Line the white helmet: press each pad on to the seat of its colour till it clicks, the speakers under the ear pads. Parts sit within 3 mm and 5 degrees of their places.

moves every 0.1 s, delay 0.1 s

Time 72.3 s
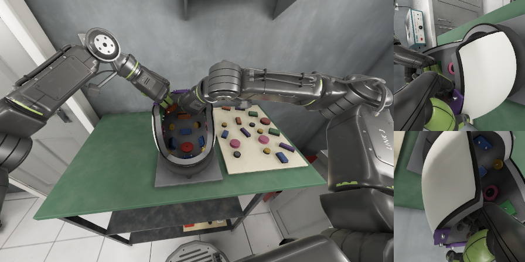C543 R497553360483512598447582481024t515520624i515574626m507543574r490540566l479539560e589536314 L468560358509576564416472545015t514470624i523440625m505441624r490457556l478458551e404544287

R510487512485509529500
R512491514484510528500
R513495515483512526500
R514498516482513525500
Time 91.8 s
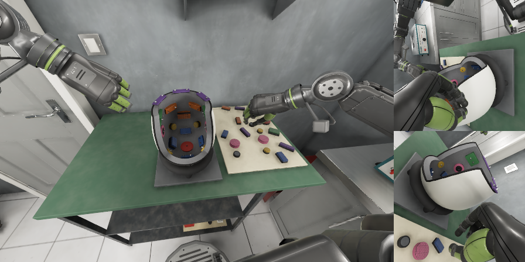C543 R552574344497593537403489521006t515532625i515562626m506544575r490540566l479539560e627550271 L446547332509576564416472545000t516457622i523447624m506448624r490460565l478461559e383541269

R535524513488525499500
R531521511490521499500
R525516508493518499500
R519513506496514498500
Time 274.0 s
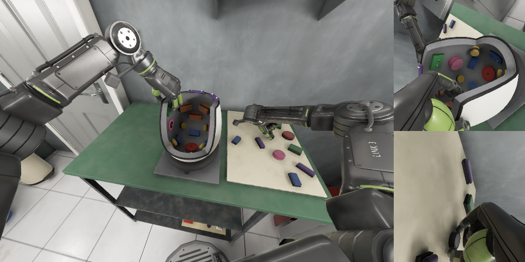C543 R596617373556577469550498587016t514525624i515569626m506543574r490540566l478539560e599547309 L473562354488590541405477523026t511480624i525439625m508439625r490457556l478459551e413538291

Rt505539482i507461481m500500497
Rt504532487i506469486m500500497r500500497l501501497
Rt503523492i504476491m500500497r500500497
R500496498t502514496i503484495m500500497l500500498
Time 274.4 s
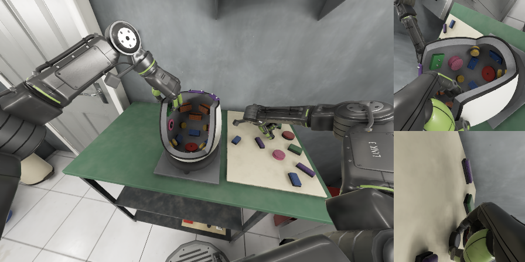C543 R596617373556577469550498587013t515527624i515567625m506543570r490540563l479540556e599547309 L473562354488590541405477523026t511480624i525439625m508439625r490457556l478459551e413538291

R500492498t501510497i502489497m500500497r500500497l500500498
R499486499500500500500t501509498i502491498m500500497l500500498
R499484499t500509498i501492498m500500497r500501497l500501498
R499489499t501513497i502488497m500500497r500501497l500501498
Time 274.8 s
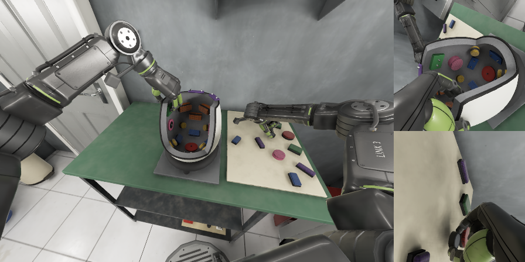C543 R596613373556577469550498587015t515526624i515567625m506543567r490540560l479540554e600546309 L473562354488590541405477523026t511480624i525439625m508439625r490457556l478459551e413538291

Rt501516496i502485496m500500497l500501498
Rt501517495i502484495m500501498r500501498l500501498
Rt501518495i502483495
R499497498m500501499r500501499
R496490496500501502500r499502499
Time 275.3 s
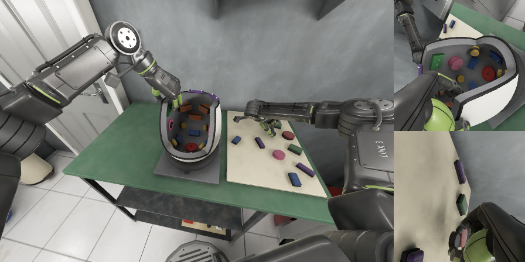C543 R596612373556577469550498587014t514526624i515567625m506544563r490541557l478542551e600545308 L473562354488590541405477523026t511480624i525439625m508439625r490457556l478459551e413538291

R492482492501502505500
R481479483503505510500e507489493
R469479474503508515500
R460479468503510518500t502519495i502481494
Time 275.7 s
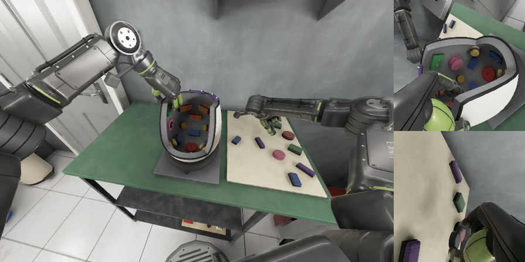C543 R591606369548582469553501585014t514526624i515567625m506545563r490543556l478542551e603542306 L473562354488590541405477523026t511480624i525439625m508439625r490457556l478459551e413538291

R456479464502510519500t503523493i503478492
R456478464501510519500t503526492i504474491
R457479466501509517500t503529490i505471489e503494496
R460481468500507515500t504532488i506469487e500491498
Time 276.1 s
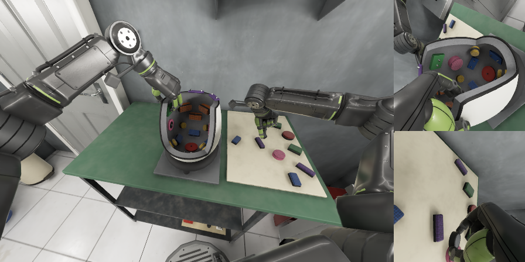C543 R572598355519593468562514577014t514527624i515567625m506545563r490543556l478542551e607540302 L473562354488590541405477523026t511480624i525439625m508439625r490457556l478459551e413538291

R463482471500505513500t504533487i504468486
R462481470499505513500t506531488i501470487
R459480468499505513500t506528490i503473490
R455479466499505513500t506524492i502477492
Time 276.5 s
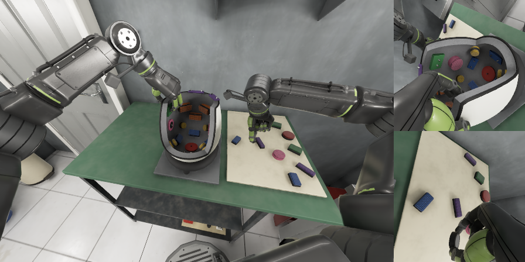C543 R555590341497595468565526572013t513527624i517566625m506545563r490543556l478542551e607537301 L473562354488590541405477523026t511480624i525439625m508439625r490457556l478459551e413538291

R453478465499504514500t504520494i503481494
R451478465500504514500t502515496i502485496e486486508
R451479466500505513500t501512497i501489497e483484510
R451480468500505513500t500510498i501490498e480485511 Lt509444471i494527486m497523486
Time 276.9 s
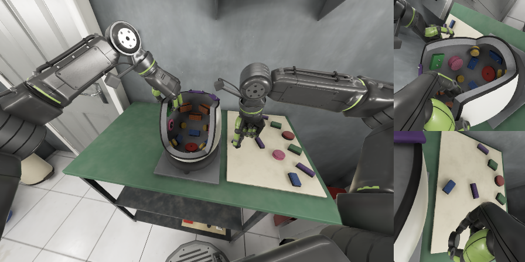C543 R534581327476592469562539568014t516526624i515567625m506545563r490543556l478542551e603533303 L473562354488590541405477523026t511480624i525439625m508439625r490457556l478459551e413538291

R451482472501505514500t501509498i502491498e479486511
R454485478502504513500t501514496i502487496
R457489486504503512500t501516496i502485496
R459494498509502511500t501518495i502483495
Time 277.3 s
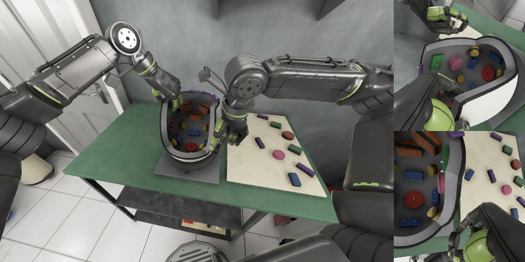C543 R512574315458587474559548565015t515526624i515567625m506545563r490543556l478542551e594526308 L473562354488591541405477523026t510480624i524439625m507439625r490457556l478459551e413538291

R460498508514500511500t501520494i503481494
R461502521520497511500t502522493i504478493
R463506532525495510500t502523493i504478492
R470509536527493508500e483506509
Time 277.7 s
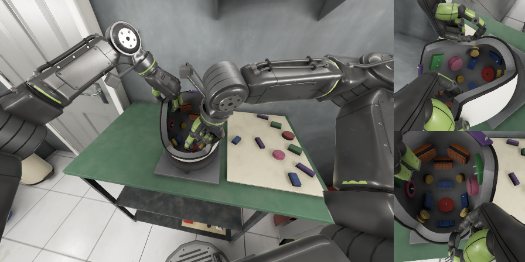C543 R494573320444582491551543575014t515527624i515567625m506545563r490543556l478542551e584525313 L473562354488591541405477523026t510480624i524439625m507439625r490457556l478459551e413538291

R478510535527492505500e488509508
R484511534528492503500t502524492i503478492e490514508
R488512534528492502500
R493513531528492501500
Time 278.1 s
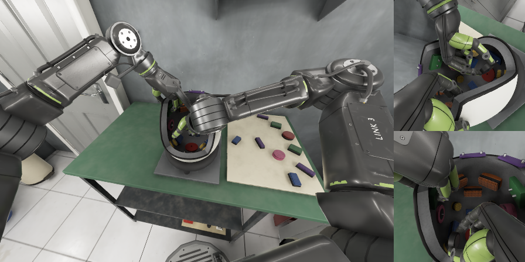C543 R482577336437576516538513592014t515526624i515566625m506545563r490543556l478542551e577528317 L474562354488591541405477523026t510480624i524439625m507439625r490457556l478459551e413538291

R497513527527492500500
R501511521523494499500t502523493
R504509515518496498500e506526503
R502507510512497499500t501522493i503480493
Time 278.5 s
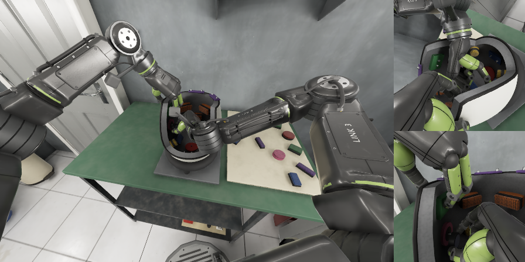C543 R480581349434566536527477593014t515526624i515566625m506545563r490543556l478542551e577538320 L474562354488591541405477523026t510480624i524439625m507439625r490457556l478459551e413538291

R499504506508498500500t501520494i503481494
R498502502t500513497i502488497
Rt501508498i502493498
hold
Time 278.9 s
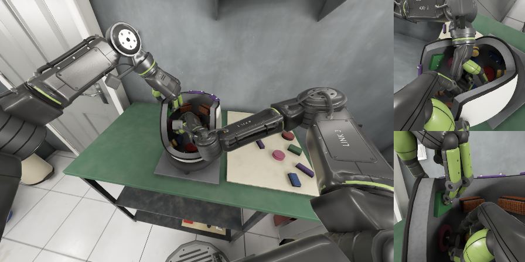C543 R479584353433562542524464590014t514526624i515567625m506545563r490543556l478542551e578544320 L473562354488591541405477523026t510480624i524439625m507439625r490457556l478459551e413538291

R501499499i501493498
Rt501511497i501489497
Rt502517496i502483496
R500498499t502519495i503482495
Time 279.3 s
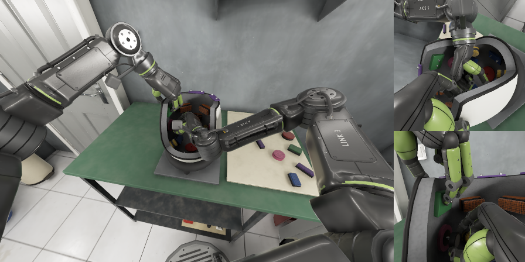C543 R479584353433562542524465590015t514526624i515567625m506545563r490543556l478542551e578544320 L474562354488591541405477523026t510480624i524439625m507439625r490457556l478459551e413538291

R498497500500501499500
R497497501t502517495i502483495
R497498501t501515496i501484495
R498498500i501485496
